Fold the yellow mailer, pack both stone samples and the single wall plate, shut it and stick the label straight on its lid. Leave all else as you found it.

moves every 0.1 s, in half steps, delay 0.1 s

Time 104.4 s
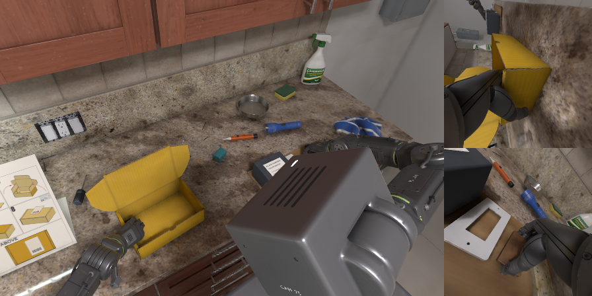C547 R599710437500600500456500590068t514499605i517580606m503580605r489580602l477577591e635625360 L441707355460577550421499439028t512482604i518440605m503441605r489440602l477439592e421657249

R499414496
R499396496
R499414496
R499446496
R500476498
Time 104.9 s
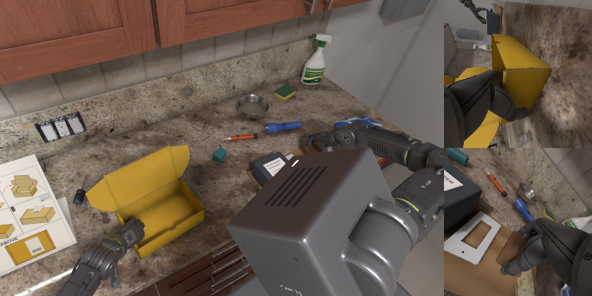C547 R600696437500600500456500590068t514499605i517580606m503580605r489580602l477577591e639624354 L441707354460577550421499438028t512482604i518440605m503441605r489440602l477439592e421657249

hold
hold
hold
R466462480
R432430464t498527499r500494501
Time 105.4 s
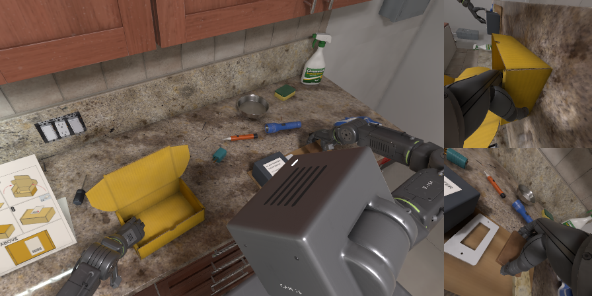C547 R600695437500600500456500590068t514499605i517580606m503580605r489580602l477577591e639624353 L441707354460577550421499438028t512482604i518440605m503441605r489440602l477439592e421657249

R395418446
R372428436500498500500
R359452430500496500500
R353474427500494500500
R348490424500494500500
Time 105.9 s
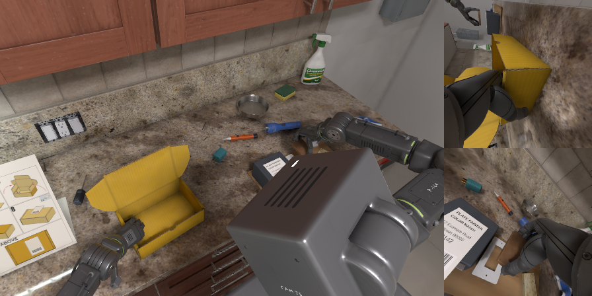C547 R579683427500600500455500589068t514499605i517580606m503580605r489580602l477577591e640623352 L441707354460577550421499438028t512482604i518440605m503441605r489440602l477439592e421657249

R348496422500494500500
R345498421500494500500
R348498422500494502500e427494580 Le500500500
R346498422500494502500
R348498424500494502500
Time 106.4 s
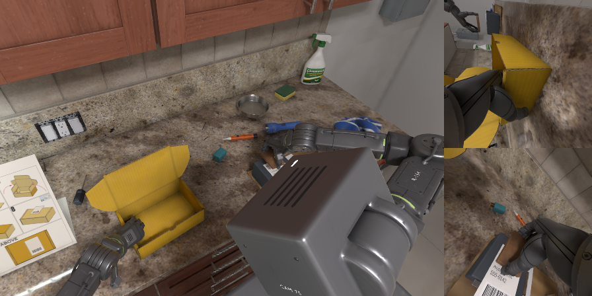C547 R549682413501600500451500587068t513499605i517580606m503580605r489580602l477577591e631623364 L441707354460577550421499438028t512482604i518440605m503441605r489440602l477439592e421657249

R348498422500494500500
R348500422500494500500e369494585
R348500422500494500500e356494577
R348500422500494502500e345496567
R348500422500492502500e339500554
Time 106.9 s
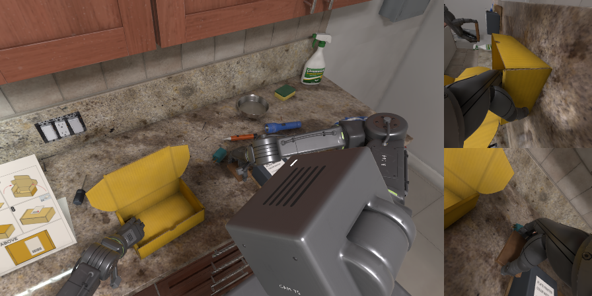C547 R517683398501600500448500585068t513499605i517580606m503580605r489580602l477577591e603621383 L440707354460577550421499438028t512482604i518440605m503441605r489440602l477439592e421657249

R348504422500492502500e333504541
R347504420500492502500e326492526
R347506420500492502500e317470509
R348508422500492500500e316466493
R350512424500492500500e316462475
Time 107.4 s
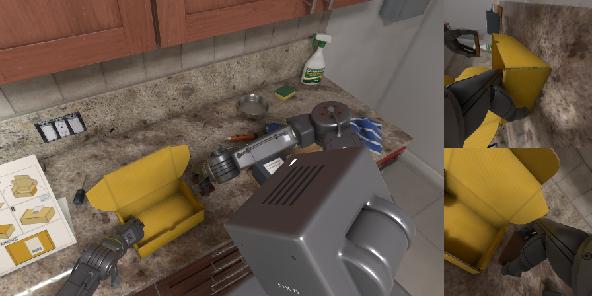C547 R490684385500600500444500583068t513499605i517580606m503580605r489580602l477577591e577620388 L440707354460577550421499438028t512482604i518440605m503441605r489440602l477439592e421657249

R361532428500492500500e335490465
R377556437500494502500e356518459
R412596453e394558463 Le500500502
R448624471500496502500e429584470
R479624486e462592479
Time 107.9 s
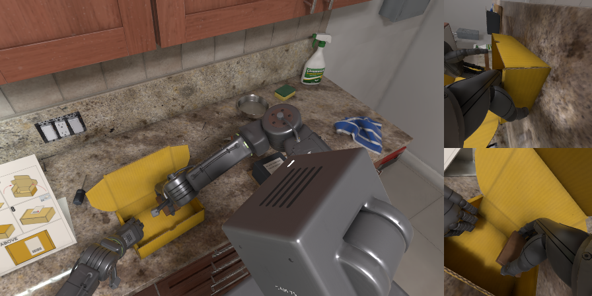C547 R465696372501600500441501581068t513499605i517580606m503580605r489580602l477577591e544622381 L440707354460577550421499438028t512482604i518440605m503441605r489440602l477439592e421657249

R495604493500498502500
R502574498t497527499r501495500
R504550499
R504532499
R504520499t499520500i500491501m501492500r501495501
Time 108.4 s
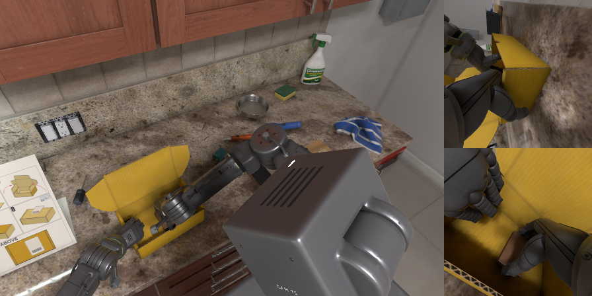C547 R464712371500600500440500580068t512499605i517580606m503580605r489580602l477577591e541633379 L440707354460577550421499438028t512482604i518440605m503441605r489440602l477439592e421657249

Rt500507501i500497501m500497500r500498500
Rt501500500i500501500m500501500r500501500
Rt501499500i500502500l500501499
Rt500499500i500502500m500502500r500502500l500502499
Rt500499500i500502500m500503500r500503500l500503499
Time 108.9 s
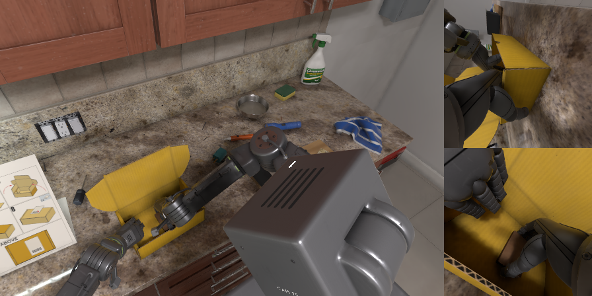C547 R464713371500600500440500580073t513496604i517582606m504581605r489581602l477577591e541634379 L440707354460577550421499438028t512482604i518440605m503441605r489440602l477439592e421657249

Rt500496499i500506498m500509500r500506500l499508497
Rt500494499i500508497m500510500r500506500l500507497
Rt500495499m500510500r500505500l500507497
Ri500504499m500507500l500506497
Ri500502499
